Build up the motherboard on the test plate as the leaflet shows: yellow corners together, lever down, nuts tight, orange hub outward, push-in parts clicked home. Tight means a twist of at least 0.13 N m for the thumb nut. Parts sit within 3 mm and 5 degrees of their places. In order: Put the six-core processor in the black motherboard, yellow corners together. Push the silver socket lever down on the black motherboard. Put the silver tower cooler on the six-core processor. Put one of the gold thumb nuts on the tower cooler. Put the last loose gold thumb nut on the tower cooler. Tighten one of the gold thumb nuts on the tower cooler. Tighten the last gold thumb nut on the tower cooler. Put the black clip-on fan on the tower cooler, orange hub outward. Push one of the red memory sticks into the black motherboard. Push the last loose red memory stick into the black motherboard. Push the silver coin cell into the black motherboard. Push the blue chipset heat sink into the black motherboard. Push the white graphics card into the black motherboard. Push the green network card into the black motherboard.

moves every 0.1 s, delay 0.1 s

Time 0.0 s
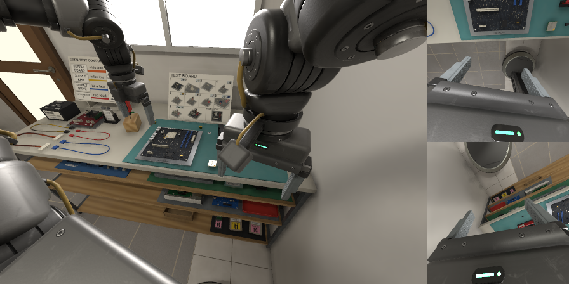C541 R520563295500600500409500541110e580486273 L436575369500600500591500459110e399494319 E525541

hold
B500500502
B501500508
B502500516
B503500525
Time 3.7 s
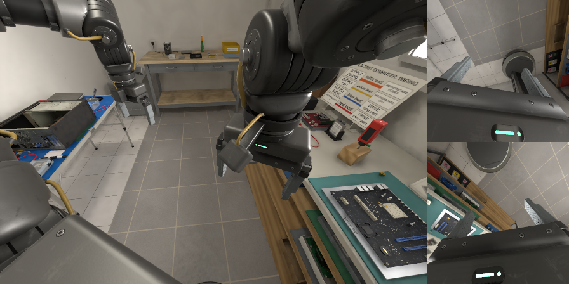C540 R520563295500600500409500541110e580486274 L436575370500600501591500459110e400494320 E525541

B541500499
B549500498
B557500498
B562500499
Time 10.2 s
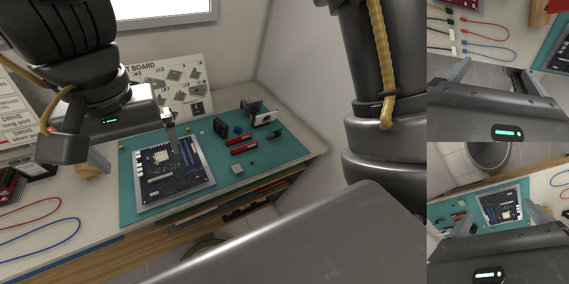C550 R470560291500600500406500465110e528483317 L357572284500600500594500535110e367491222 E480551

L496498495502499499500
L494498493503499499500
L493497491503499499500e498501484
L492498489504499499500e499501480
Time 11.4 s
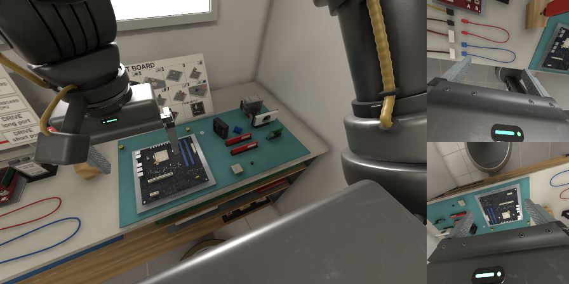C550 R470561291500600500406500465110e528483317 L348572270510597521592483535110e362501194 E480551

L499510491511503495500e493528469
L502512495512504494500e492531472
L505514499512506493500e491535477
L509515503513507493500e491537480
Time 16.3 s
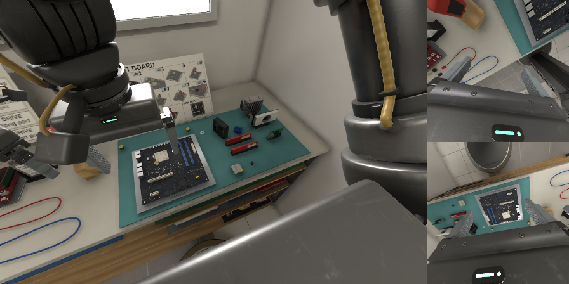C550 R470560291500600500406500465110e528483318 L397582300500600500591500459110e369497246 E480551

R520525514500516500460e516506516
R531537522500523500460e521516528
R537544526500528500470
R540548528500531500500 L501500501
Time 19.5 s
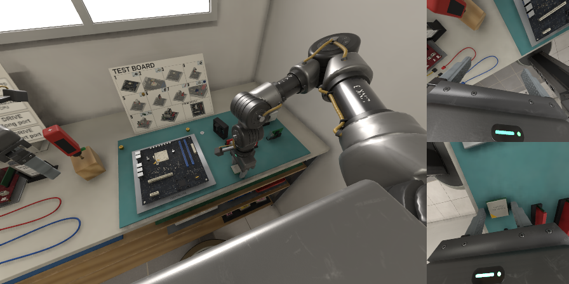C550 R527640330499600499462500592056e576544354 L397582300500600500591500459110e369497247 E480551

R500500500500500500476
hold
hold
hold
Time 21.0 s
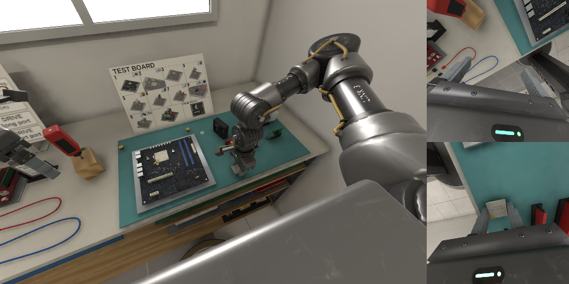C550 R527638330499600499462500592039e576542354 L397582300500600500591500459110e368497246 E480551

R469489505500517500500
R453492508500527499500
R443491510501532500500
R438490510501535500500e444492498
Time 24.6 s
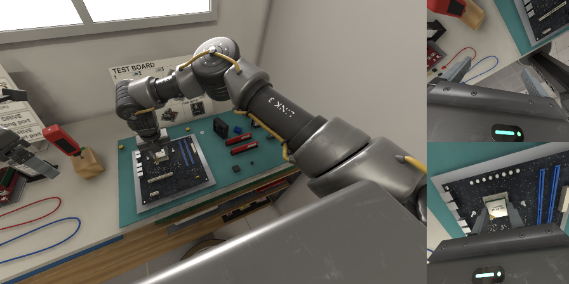C550 R448634343498600505592500538039e506541337 L397582300500600500591500459110e369497247 E480551

R500503500
R500503499501500500500
R500505499
R500507500
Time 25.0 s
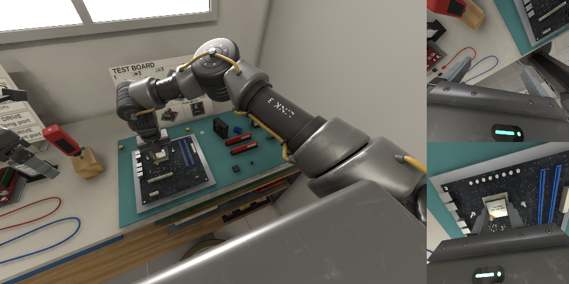C550 R448634343498600506593500538039e506542337 L397582300500600500591500459110e369497247 E480551

R500500500
hold
hold
hold
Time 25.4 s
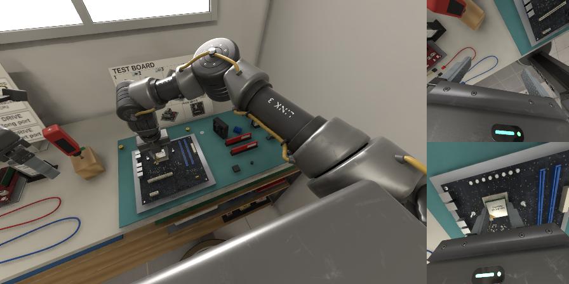C550 R448634343498600506592499538039e506542336 L397582300500600500591499459110e369497246 E480551

hold
hold
R501502500
R501504500
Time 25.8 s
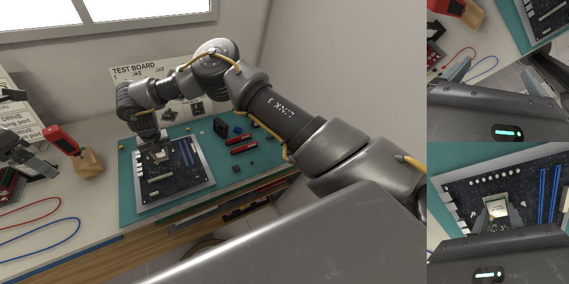C550 R448634343498600506592500538039e506542337 L397582300500600500591500459110e369497246 E480551

hold
R501504500500500499500
hold
hold
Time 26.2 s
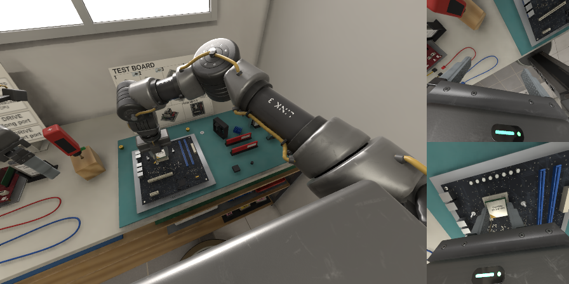C550 R448634343498600505593500538039e506542337 L397582300500600500591500459110e369497247 E480551

R501501500
R501498500
hold
hold
hold
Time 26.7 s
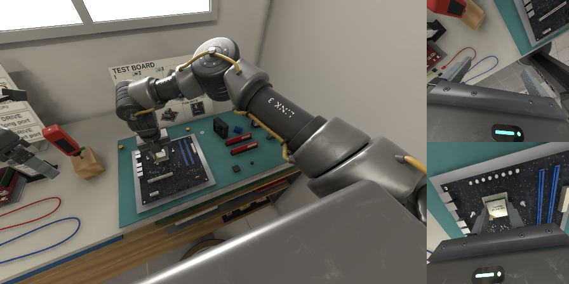C550 R448634343499600506592499538039e506541336 L397582300500600500591500459110e369497246 E480551

hold
hold
R499500500
R499501500
R500502499
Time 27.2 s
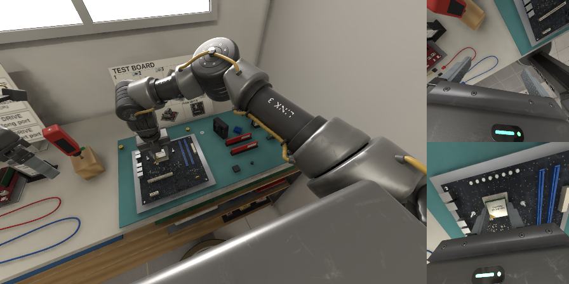C550 R448634343499600506592499538039e505542336 L397582300500600500591500459110e369497246 E480551

R501504500
R501505500
R501506500
R500500500
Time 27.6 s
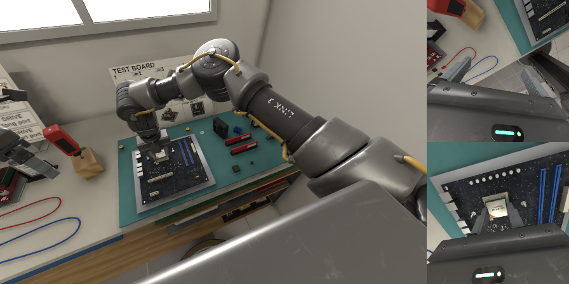C550 R447634343498600506593500538039e505542337 L397582300500600500591500459110e368497247 E480551

hold
hold
hold
hold
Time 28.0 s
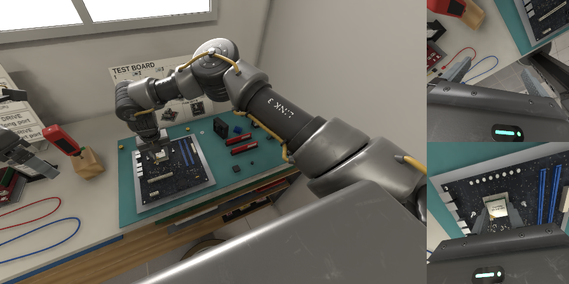C550 R448634343499600506592499538039e505542336 L397582300500600500591500459110e369497246 E480551

hold
R501502500
R501504500
hold
hold
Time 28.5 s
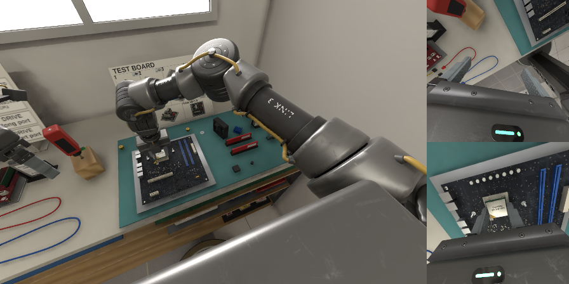C550 R447634343498600506593500538039e505542337 L397582300500600500591500459110e369497247 E480551

hold
R501500500
R501497500
hold
hold
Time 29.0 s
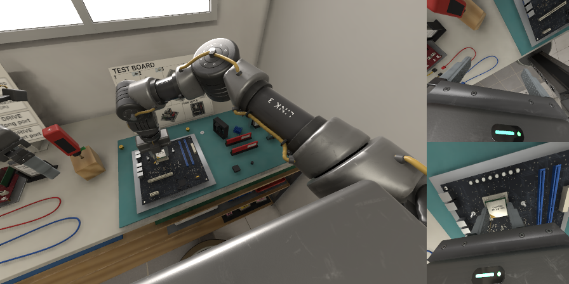C550 R448634343499600506593499538039e506541336 L397582300500600500591499459110e369497246 E480551

hold
hold
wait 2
R500501500499500501500
R500502500
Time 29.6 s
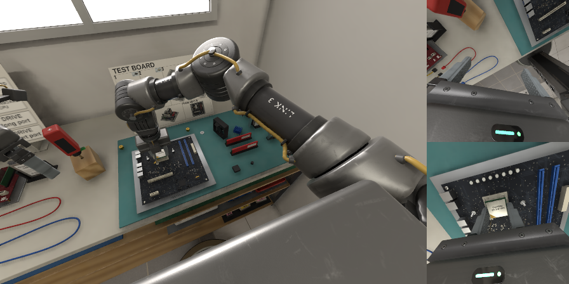C550 R448634343499600506592499538039e506541336 L397582300500600500591500459110e369497246 E480551

R500503500
R500503500
R500504500
R500506500
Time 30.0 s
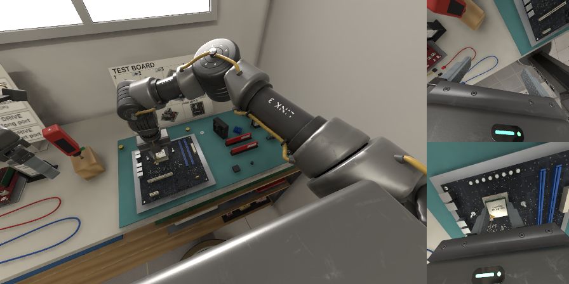C550 R448634343498600505592500538039e506542337 L397582300500600500591500459110e369497247 E480551

R500500500
hold
hold
hold
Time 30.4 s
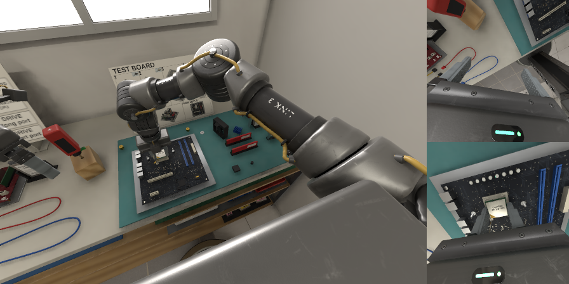C550 R448634343498600505593500538039e506542337 L397582300500600500591499459110e369497246 E480551

hold
hold
R500502500
R500504500
hold
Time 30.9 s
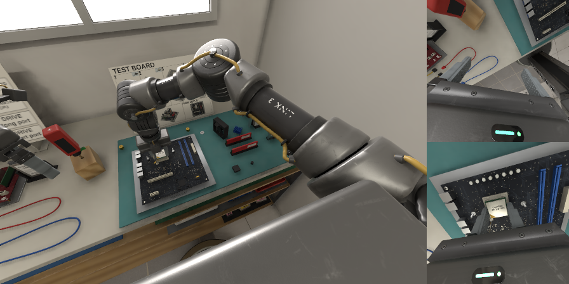C550 R448634343498600505593500538039e506542337 L397582300500600500591500459110e369497247 E480551

hold
hold
R500500500
R500497500
hold
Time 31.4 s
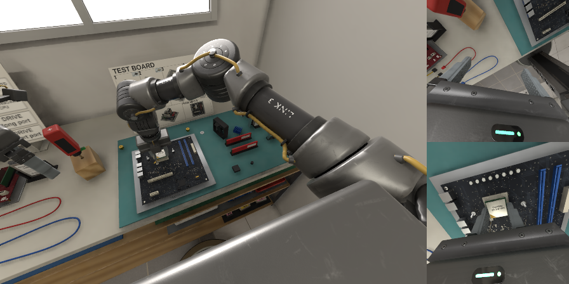C550 R448634343498600505592500538039e506542337 L397582300500600500591500459110e369497247 E480551

hold
hold
hold
hold
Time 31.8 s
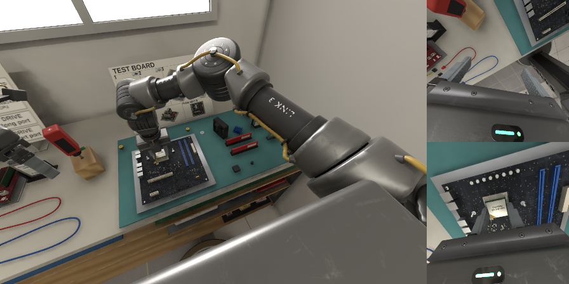C550 R448634343498600505593500538039e506542337 L397582300500600500591500459110e369497247 E480551

R500495500
R501488500
R506477499
R513470497
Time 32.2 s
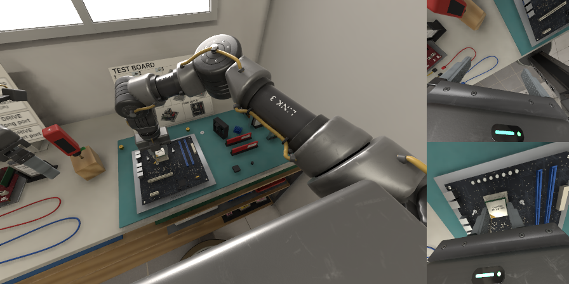C550 R448629343498600505592500538039e507539337 L397582300500600500591499459110e369497246 E480551

R531477495e530475514
R549489492e541477519
R562501491e550486523
R564506490
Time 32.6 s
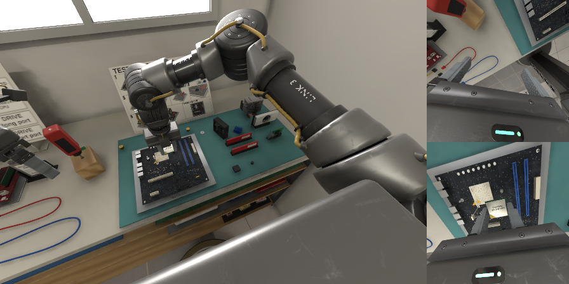C550 R465623340497600506592500538039e522530344 L397582300501600500591499459110e369497247 E480551

R565509489499500499500
R563510489
R563510489
R563510489500500499500e549503510
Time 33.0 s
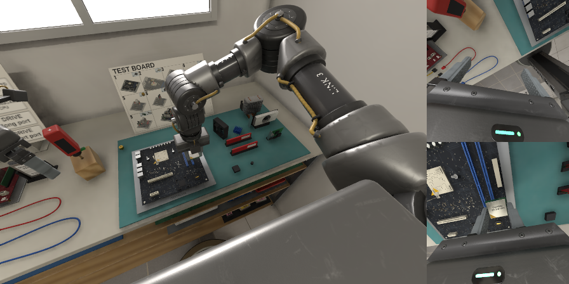C550 R490627336498600505592500538039e543532351 L397582300501600500591499459110e369497246 E480551

R564509489e550502507
R564509490e552505505
R563510490e553507503
R559512490
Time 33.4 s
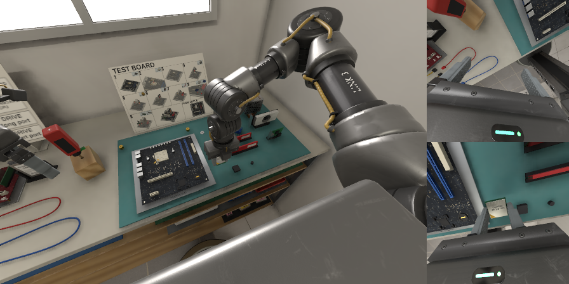C550 R515631332498600505592500538039e563533354 L397582300500600500591500459110e369497246 E480551

R542516492
R523519495
R508514498
hold
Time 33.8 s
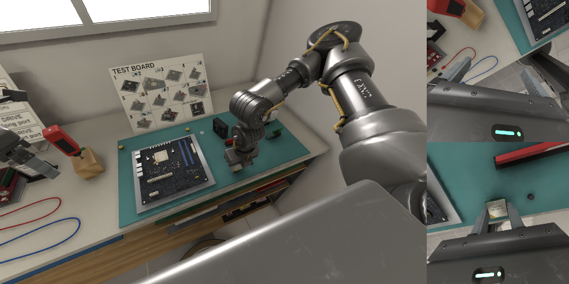C550 R526637330498600505592500538039e573539354 L397582300500600500591500459110e368497246 E480551

R500501500
hold
hold
hold
